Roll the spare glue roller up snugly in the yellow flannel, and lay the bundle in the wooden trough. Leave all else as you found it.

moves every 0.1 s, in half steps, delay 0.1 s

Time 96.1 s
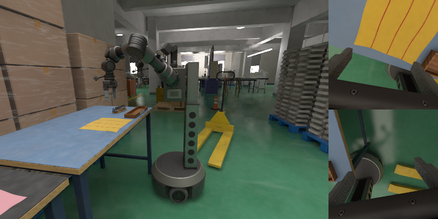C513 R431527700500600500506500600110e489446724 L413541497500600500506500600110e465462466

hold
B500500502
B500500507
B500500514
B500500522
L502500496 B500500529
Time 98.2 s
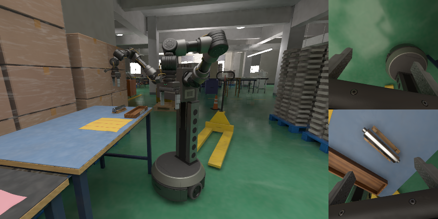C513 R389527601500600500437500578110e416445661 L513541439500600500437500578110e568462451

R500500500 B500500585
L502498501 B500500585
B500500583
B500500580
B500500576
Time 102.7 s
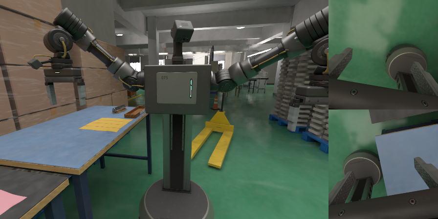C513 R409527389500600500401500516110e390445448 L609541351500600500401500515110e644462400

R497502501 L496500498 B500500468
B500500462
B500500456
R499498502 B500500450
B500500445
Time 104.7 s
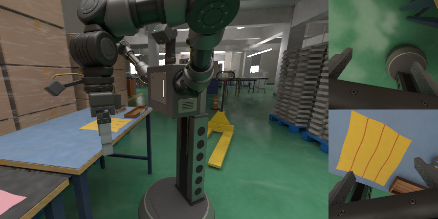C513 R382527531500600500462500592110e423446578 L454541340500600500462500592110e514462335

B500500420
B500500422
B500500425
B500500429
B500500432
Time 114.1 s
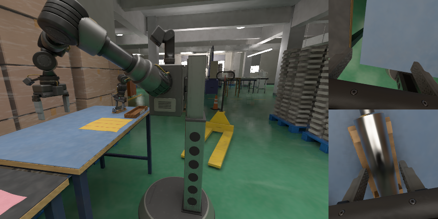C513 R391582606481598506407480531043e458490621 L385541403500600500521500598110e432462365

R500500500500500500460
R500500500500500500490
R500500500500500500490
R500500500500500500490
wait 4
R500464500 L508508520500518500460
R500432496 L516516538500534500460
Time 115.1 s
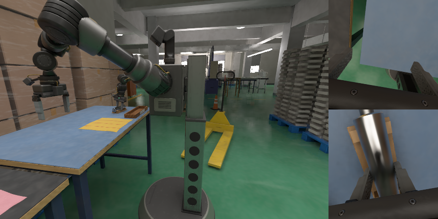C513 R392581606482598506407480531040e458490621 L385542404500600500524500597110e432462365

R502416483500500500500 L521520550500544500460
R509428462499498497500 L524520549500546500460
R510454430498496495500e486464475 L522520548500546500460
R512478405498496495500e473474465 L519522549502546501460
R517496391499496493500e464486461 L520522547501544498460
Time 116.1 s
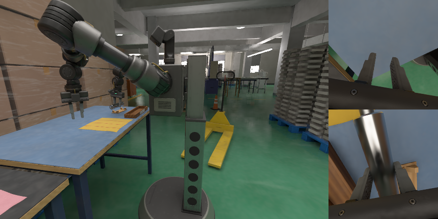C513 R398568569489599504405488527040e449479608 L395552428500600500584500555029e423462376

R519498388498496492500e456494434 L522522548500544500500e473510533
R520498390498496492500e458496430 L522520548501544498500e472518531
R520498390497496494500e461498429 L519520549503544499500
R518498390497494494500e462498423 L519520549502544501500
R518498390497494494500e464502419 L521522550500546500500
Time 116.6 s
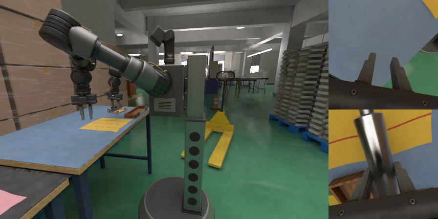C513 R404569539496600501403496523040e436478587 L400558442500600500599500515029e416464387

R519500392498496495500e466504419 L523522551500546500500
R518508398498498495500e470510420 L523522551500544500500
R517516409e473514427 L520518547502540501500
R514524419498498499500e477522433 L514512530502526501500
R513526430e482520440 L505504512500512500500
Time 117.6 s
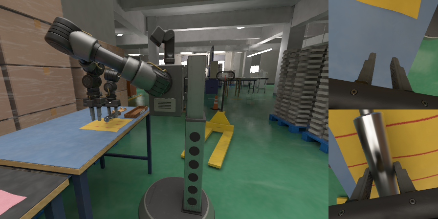C513 R409575509500600500402500521040e428484562 L404563453500600500598500479029e411465399

R502510501
R504538500500502500500 L501500498
R504552500
R504546500
R503530499500500500518
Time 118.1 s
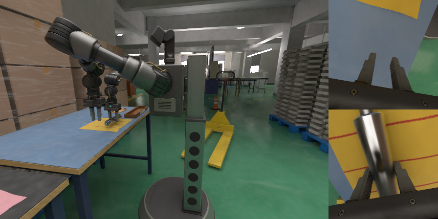C513 R409583509500600500402500522040e426489562 L404563453500600500598500479029e411465399

R503512499
hold
hold
hold
hold
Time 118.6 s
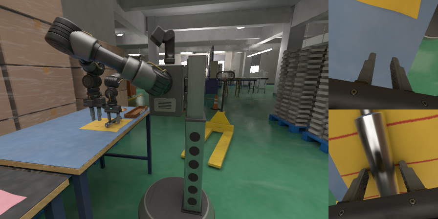C513 R410586509500600500402500522058e426492562 L404563453500600500598500479029e411465399

hold
hold
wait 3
R500498500
hold
R498500499
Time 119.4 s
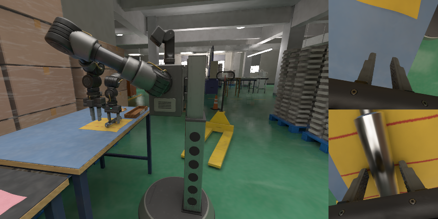C513 R410586509500600500402500522058e426492562 L404563453500600500598500479029e411465399

hold
hold
R502460501
R505428503 L503502506
R522432514e516446520 L521510529
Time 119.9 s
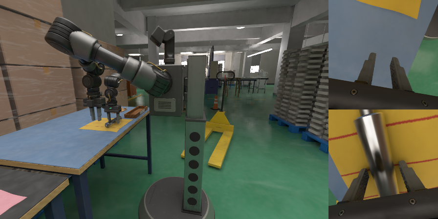C513 R409581509500600500402500522058e427487563 L404563453500600500598500479029e410465399

R543466525500500500470 L538520552
R557490537 L551528570
R563500543 L554532581
R566504542 L558534583500502500500
R567504540 L558534583e490518608
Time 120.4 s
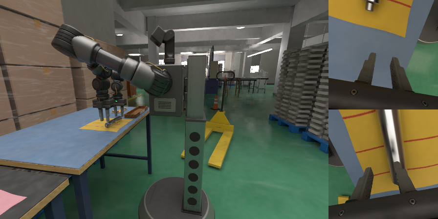C513 R420575516500600500402500522032e429483571 L413568466500600500598500479029e406468414

R563512536 L555538575e495522604
R553522533 L547546566e494532592
R534546521 L529560543e489550567
R516564508 L513570518e486558540
R505560503 L503560504
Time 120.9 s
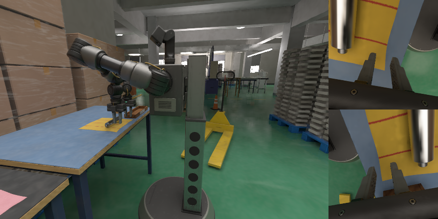C513 R434581524500600500402500522028e430489579 L425581484500600499598500478029e403479439

R500538500 L498538499
R502516501 L500516500
R503506499
hold
hold
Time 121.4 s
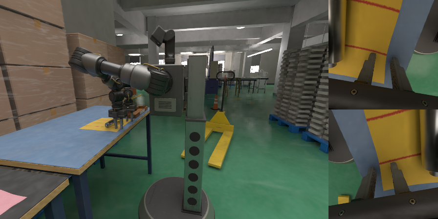C513 R434588524499600500402499522028e429493579 L425588484499600500598501478029e402483441

hold
R500504500
R500504500499500497472 L499504497499500497472
hold
hold
hold
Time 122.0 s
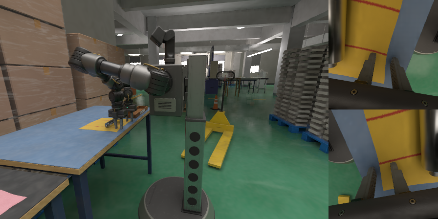C513 R434588525500600500402500522018e429493579 L425588484499600500598501478016e402483440

hold
hold
R498498499 L498500499
R487478502 L487478502
R472452506500500500500 L472452506
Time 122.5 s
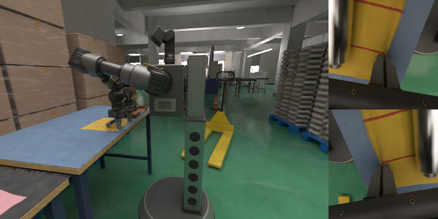C513 R434587524500600500402500522002e429492580 L425587484500600500598500478003e402482440

R457440509 L457438509
R449446511e516454513 L449446511
R437460516e513466509 L437460516500502500500
R432474518e509476505 L432474518
R429488519e502496501 L427488518
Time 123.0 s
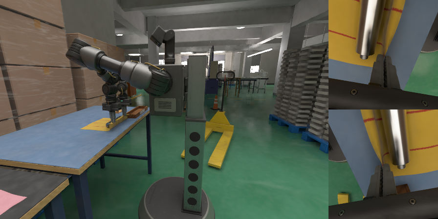C513 R421575527500600500402500522002e433483582 L412575487500600500597499478003e404474435

R432496518e498500495 L431498515
R438504515 L438504515
R443506513 L443506513
R449510511 L450508512
R456510511 L456510511e500506513
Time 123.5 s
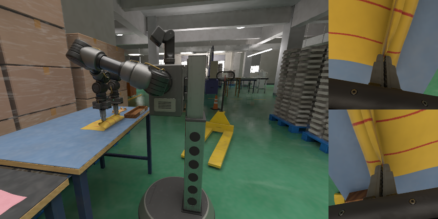C513 R405575531501600500402501522002e432484581 L396575491501600500597499478003e403476437

R471506507 L472506506
hold
hold
hold
hold
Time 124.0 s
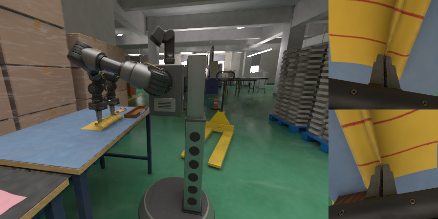C513 R400576532500600500402500522002e431485580 L392576492500600500597500478003e403476438

hold
R500500500500500500520 L500500500500500500520
hold
hold
hold
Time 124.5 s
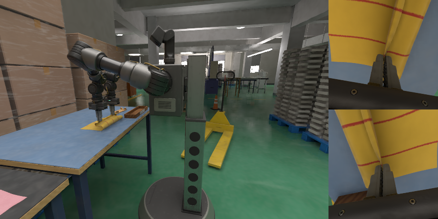C513 R400576532500600500402500522013e431485580 L392576492500600500597500478018e403476438

hold
hold
R506500494497500501540 L508500502504500500540
R517498484489500503540 L523498508512500499540
R526500477484500505540 L534500509515500497540
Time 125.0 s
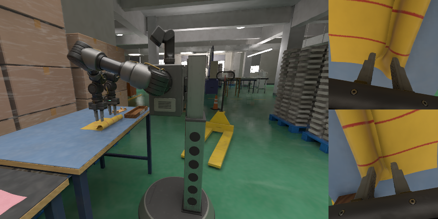C513 R401576531500600499402500522036e431485580 L392576492500600501597500478037e403476438

R528506477484500505531 L536508510516500495531
R524522481487500502500 L530522507514500496500
R516544488 L520544501
R510548494 L510546498
R504530497 L504530500
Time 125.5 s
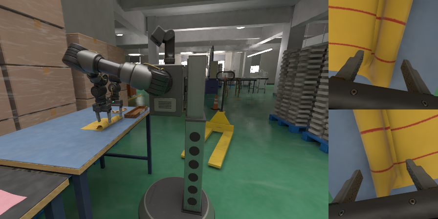C513 R407580527497599489402500522082e433490587 L399580494502599512597500478078e401481431

hold
hold
R502498501500500500460 L500498500500500500460
R500500500500500500460 L500500500500500500460
R500500500500500500460 L500500500500500500460
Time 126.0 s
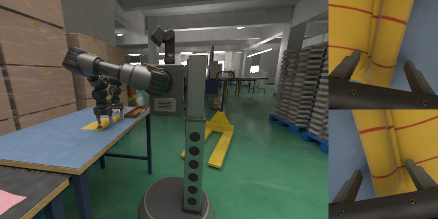C513 R407584527497599489402500522076e432493587 L400584494502599512597500478082e400484432

R500500500500500500460 L501500498500500500460
R500498500500500500460 L501500498500500500460
R500500500500500500490 L500500500500500500460
R500500500500500500490 L500500500500500500490
R500500500500500500490 L500500500500500500490
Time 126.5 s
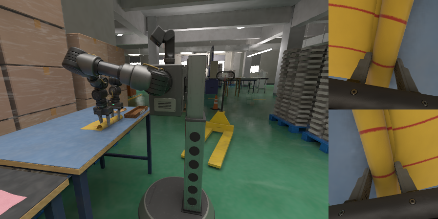C513 R407584527498599488402500522042e432493587 L400584494502599512597500478042e400484432

R500496500498500495500 L500496500498500495490
R499488502494500481500 L498488499494500481500
R497482501492500468500 L497482501492500468500
R497482501492502464500 L497482501490500463500
R499486502492500464500 L498486499492500464500e504506531
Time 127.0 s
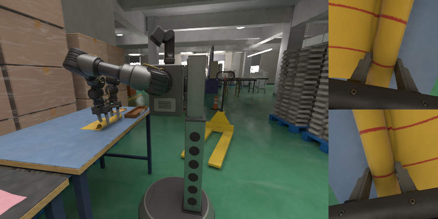C513 R407582527513598485404516521042e432493586 L399582494518598508596485478042e400485433

R499492502494500465500 L498492499491500466500
R499496502494500465500e482504449 L498496499491500466500
R499498502492500464500 L498500499489500465500
R497504501493500471500e483502446 L497504501493500471500
R499514502497500485500 L500514500497500485500
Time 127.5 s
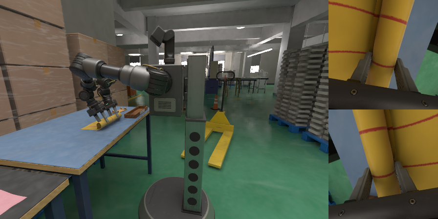C513 R406581527544587477415548519042e427495572 L399581494549587501586452480042e401490446

R500518500500500496510 L503518499497500496510
R503510499500500500508 L503510499500500500508
L501502498
hold
R490502502503500504500 L490502502500500504500
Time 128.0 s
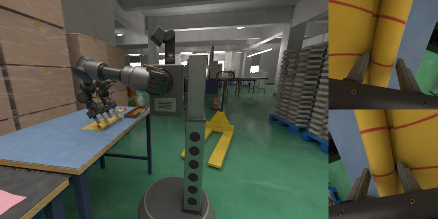C513 R406583527545586477415550519050e426496571 L399583494551586501585450481050e401492447

R476494507504500514500 L475494505502500513500
R465488511507500522500 L464488508505500521500
R462482512507500529500 L461482509507500529500
R464482508507500533500e515464531 L466480509508500536500
R465482506507500538500e516466534 L467482507510500537500
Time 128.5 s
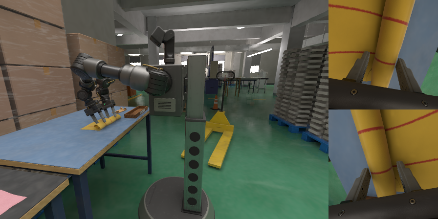C513 R399580529529594482408532521050e428491574 L391580495534594504592468479050e401487443

R464486508509500539500 L464484508510500537500
R460488508508500536500 L460490511510500537500
R453492511508500532500 L455492512507500533500
R450496514506500526500 L450496514506500526500
R444502516505500521500 L444504516505500521500
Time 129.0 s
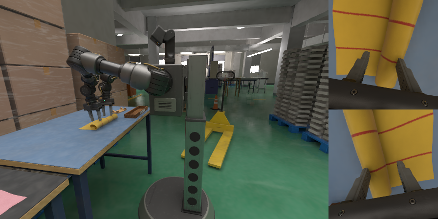C513 R390577530503599487403505522050e430486579 L383577497507599510597495478050e402482438

R443510517503500515500 L442510515503500515500
R455504512502500513463 L455504512503500511463
R479482505503500511500 L479480505503500511500e505482498
R514468496503500511500 L514466496503500511500e507466479
R558472485504500514500 L558472485504500514500e506462460
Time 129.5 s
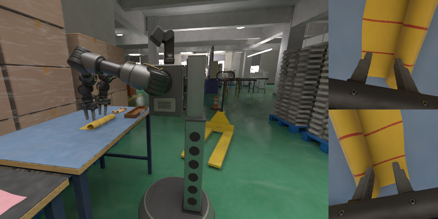C513 R380575533491599490403493522027e430486578 L372575500495599513597507478035e402482440

R588490479503500515500 L588492479503500515500e503472456
R599502476502500517500e518480530 L599502476505500516500e504476463
R581504480502500513500e512482516 L581504480502500513500
R547502489e504492505 L548502487
R516502495502500501500
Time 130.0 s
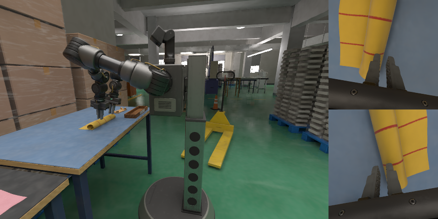C513 R400573528478597492404480522013e435480585 L393573495483597516595520478013e404474431

hold
hold
R500500500 L500500500500500500500
hold
R500510500 L500510500
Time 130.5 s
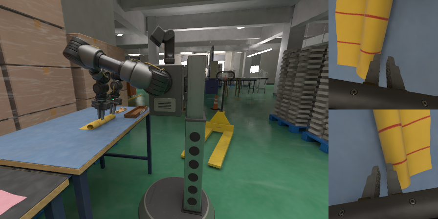C513 R400573528478597493404480522013e435480585 L393573495483597516596520478013e404474431

R495534502 L495534502
R482540504 L482542504
R459522510 L459522510
R442498515 L443498513
R440492515 L440490515
